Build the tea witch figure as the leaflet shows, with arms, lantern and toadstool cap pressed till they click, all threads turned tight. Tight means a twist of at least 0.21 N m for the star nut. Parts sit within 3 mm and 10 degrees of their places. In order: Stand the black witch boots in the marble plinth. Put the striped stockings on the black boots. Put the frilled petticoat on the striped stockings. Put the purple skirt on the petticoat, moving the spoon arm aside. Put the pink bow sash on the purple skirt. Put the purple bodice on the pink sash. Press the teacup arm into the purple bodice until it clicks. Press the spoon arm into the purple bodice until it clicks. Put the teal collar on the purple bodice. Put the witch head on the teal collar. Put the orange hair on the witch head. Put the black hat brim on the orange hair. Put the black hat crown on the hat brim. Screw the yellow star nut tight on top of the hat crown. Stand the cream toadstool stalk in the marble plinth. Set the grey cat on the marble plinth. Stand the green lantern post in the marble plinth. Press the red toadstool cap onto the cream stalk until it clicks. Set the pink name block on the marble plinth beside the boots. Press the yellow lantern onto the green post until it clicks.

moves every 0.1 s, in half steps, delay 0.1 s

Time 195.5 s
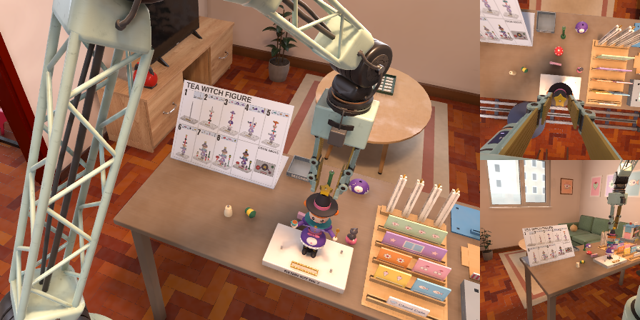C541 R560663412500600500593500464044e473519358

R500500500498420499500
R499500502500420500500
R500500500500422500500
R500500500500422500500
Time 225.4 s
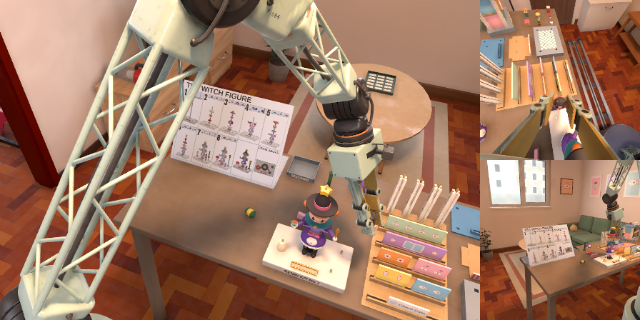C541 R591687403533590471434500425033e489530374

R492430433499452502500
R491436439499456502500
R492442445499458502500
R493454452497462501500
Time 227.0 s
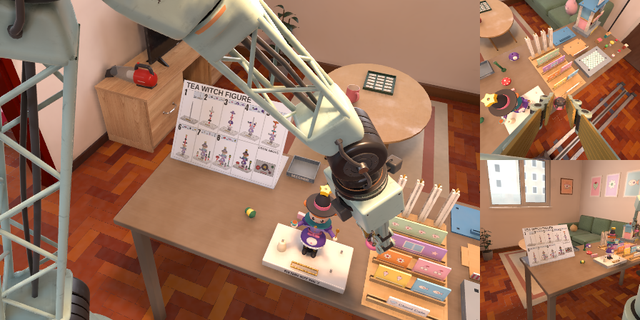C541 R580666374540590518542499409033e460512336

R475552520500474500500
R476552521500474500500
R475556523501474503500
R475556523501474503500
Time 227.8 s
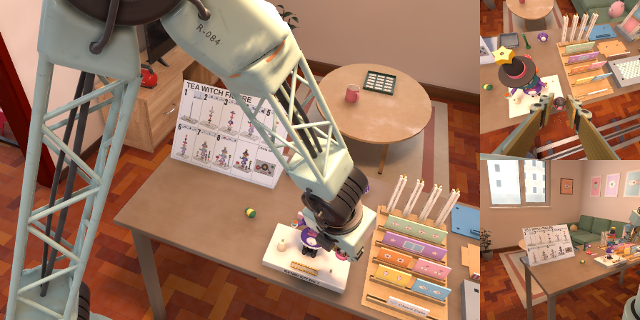C541 R569690384530590531573499432033e478518340

R491578532502474501500
R504582533500476500500
R517584531501480498500
R523568525
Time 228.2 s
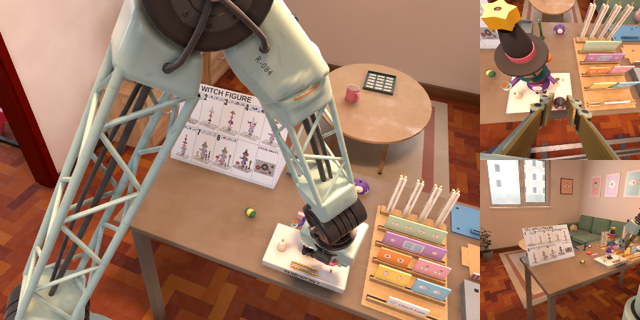C541 R568707391523590536585500447033e495526346

R523542516503496499500
R514518508
hold
hold
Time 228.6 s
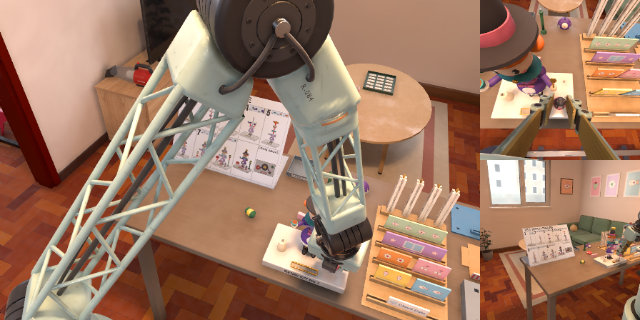C541 R572718394521590538587500452033e507534349

hold
R498510499
R498520499
R501520498
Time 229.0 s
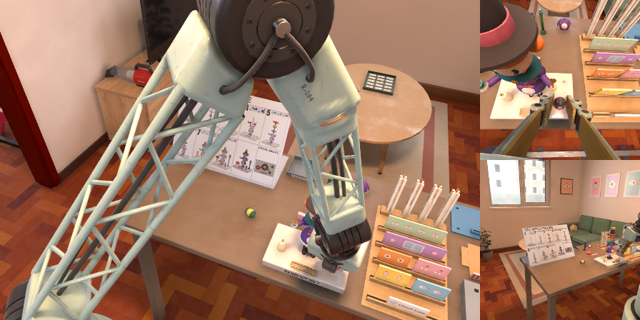C541 R572718394521590538587500451033e508535349

R498514499
R498514499
R500514500498500499500
R500514500
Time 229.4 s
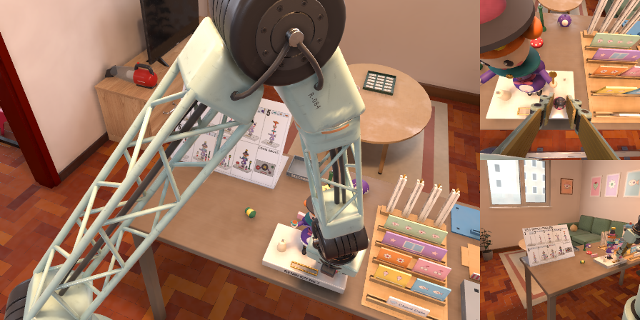C541 R572722394521590538587500451033e511537350

R500510500
R500506500
R500502500
hold
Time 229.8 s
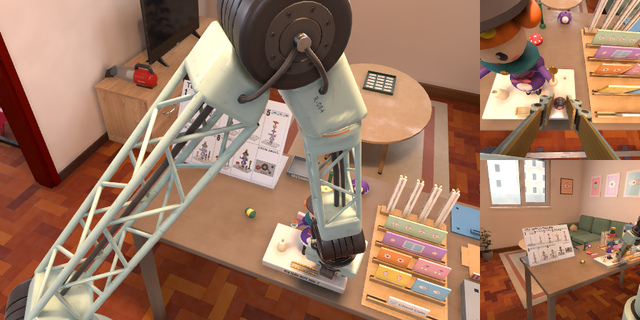C541 R572725394522590538587499452033e513538351

hold
R500500500500500500517
hold
hold
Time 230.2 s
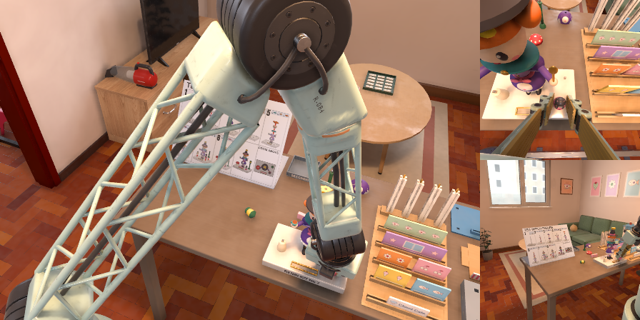C541 R572725394521590538587499452033e513538351

hold
hold
hold
R499488495
R494464487
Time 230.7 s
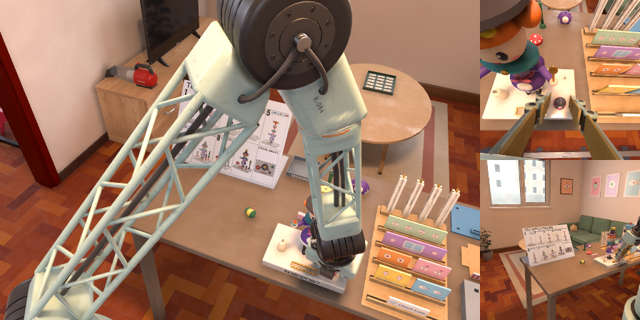C541 R572725394522590538587499452050e513538351

R488438477500500500488
R486418471500498500500
R490408473500494500500
R495404476502492501500
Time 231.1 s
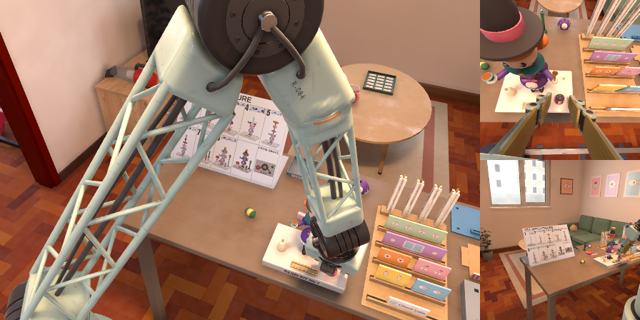C541 R570715391522590538588499452047e502530345

R502406485501492503500
R513402494501488503500
R525400505500484500500
R533404519502480501500
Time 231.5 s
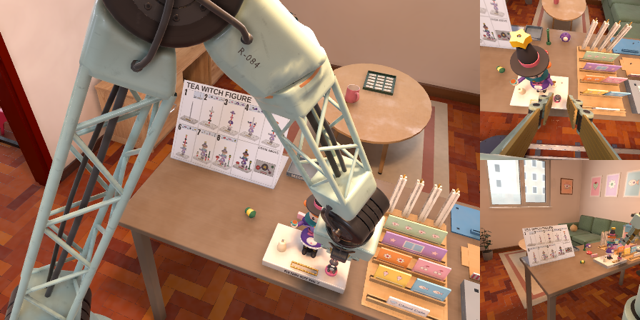C541 R570694387520589540590499456038e485521338

R537412540502478501500
R541426561502478501500
R540440578503478499500
R537458593504480500500
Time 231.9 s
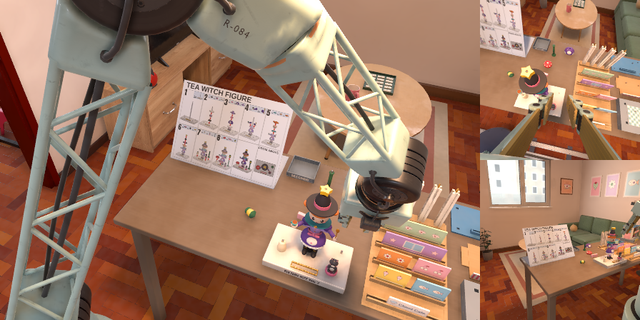C541 R578672394513590542596499472038e480518339

R532476601504480500500
R529494606505480499500
R527512605507480500500
R522530602507480500500
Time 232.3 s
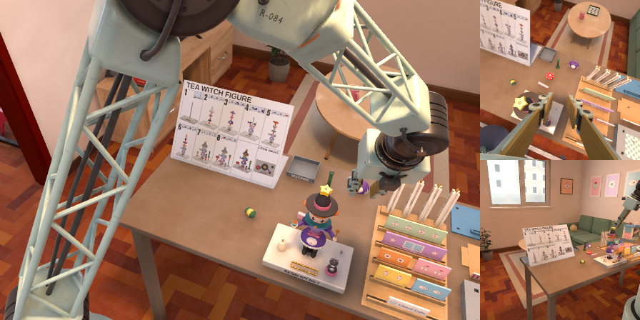C541 R585666414506590544599500487038e487523347

R518546598507480500500
R512558592508480498500
R512570588508480498500
R508574583508480498500
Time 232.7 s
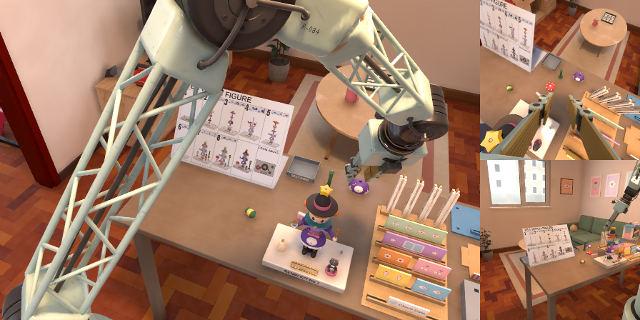C541 R588673433499589545600501500038e500532359

R505578579505480499500
R504580578505482499500
R505582576505482499500
R505578572505482499500
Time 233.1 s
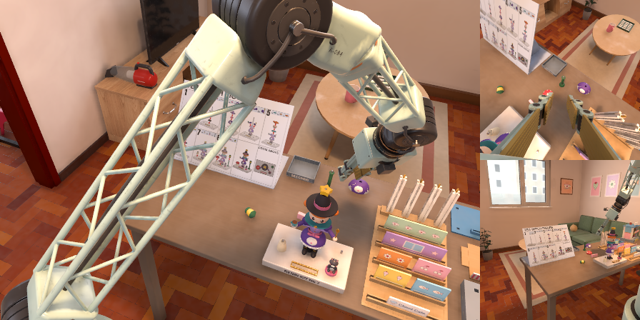C541 R590691452491588546598501517038e513544371

R503570566505484499500
R502554552505488499500
R503536534505492499500
R503518515
